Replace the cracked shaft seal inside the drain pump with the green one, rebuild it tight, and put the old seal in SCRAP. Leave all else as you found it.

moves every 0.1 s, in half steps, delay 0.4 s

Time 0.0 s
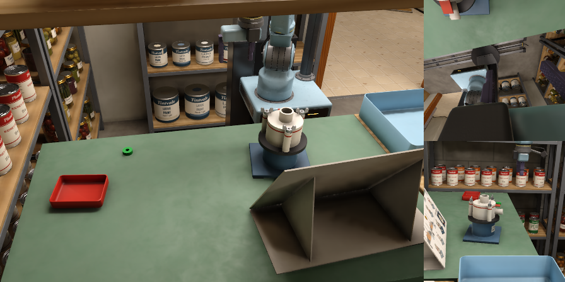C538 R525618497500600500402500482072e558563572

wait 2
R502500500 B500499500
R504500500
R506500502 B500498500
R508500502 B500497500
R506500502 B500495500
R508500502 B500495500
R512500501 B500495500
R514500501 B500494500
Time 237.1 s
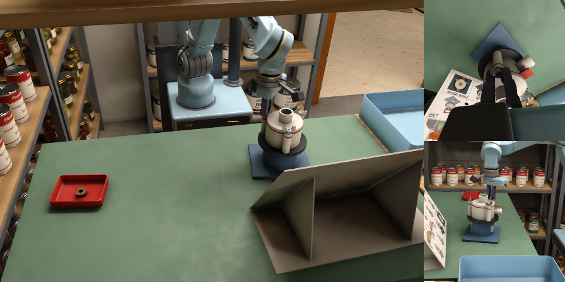C538 R536644465500600500553500585021e505572538

R498486498500502500500
R494470498500500500500
R493452514500484500500
R492444538500464500540
R490440573500436500540
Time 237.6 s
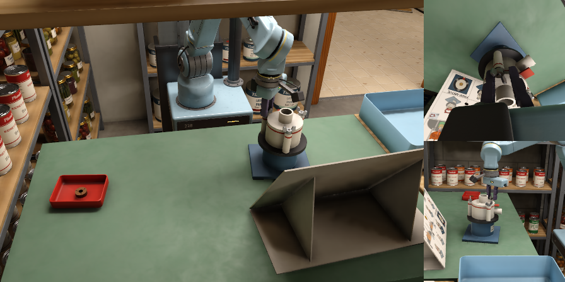C538 R536642464500600500553500584024e505572538

R489446593500414500540
R488456589500418500540
R492466575502432500500
R495478552502452502500
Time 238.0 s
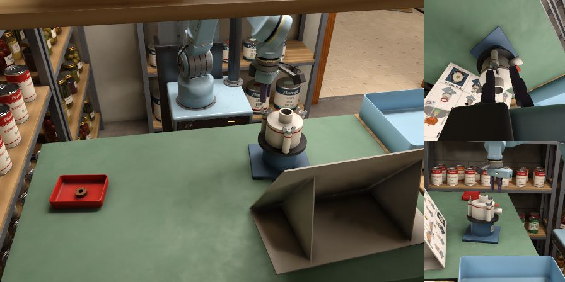C538 R534631473500600500528500596032e500567547

R496486534500468502500
R497490520500480500500
R499494512502488500500
R500498506502494500500
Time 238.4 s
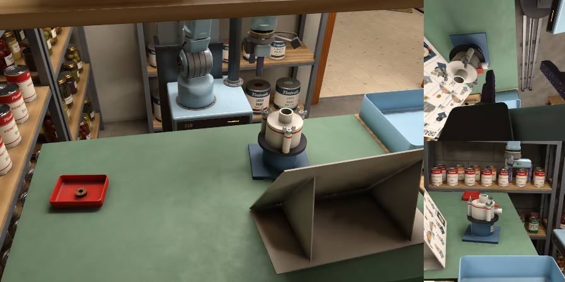C538 R532623489500600500477500597072e494562561

hold
hold
hold
hold
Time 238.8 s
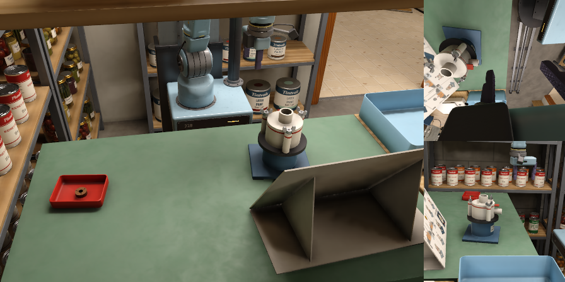C538 R532622492500600500466500594072e493561564

hold
hold
hold
hold
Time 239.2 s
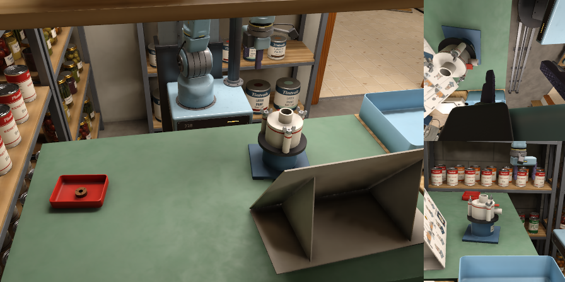C538 R532622492500600500467500594072e493561564

hold
hold
hold
hold
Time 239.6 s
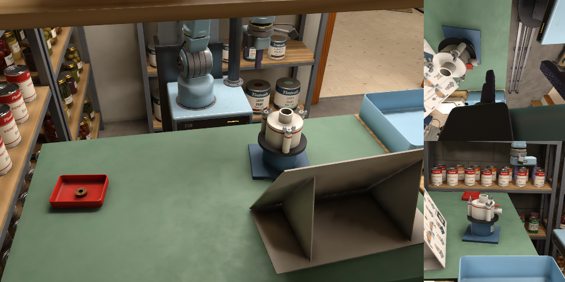C538 R532622492500600500467500594072e493561564

hold
hold
hold
hold
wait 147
done
